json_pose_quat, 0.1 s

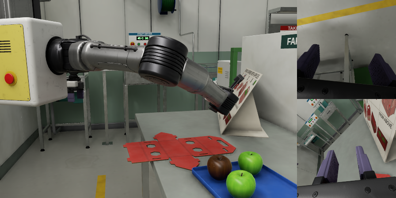R 295 -679 1026, 98 17 -12, 9 -86 -51, 36. L 548 117 952, 0 0 -100, 100 5 0, 94. Base. Camera -738 -710 1209, 94 28 -18, 29 -96 -2
{"right": {"position": [0.295, -0.679, 1.026], "rotation": [0.229, -0.735, 0.136, -0.624], "gripper": 0.036}, "left": {"position": [0.548, 0.117, 0.952], "rotation": [0.002, 0.688, 0.726, 0.000], "gripper": 0.094}, "base": [0.000, 0.000, 0.000]}

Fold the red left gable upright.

{"right": {"position": [0.302, -0.700, 0.997], "rotation": [0.224, -0.736, 0.136, -0.624]}}
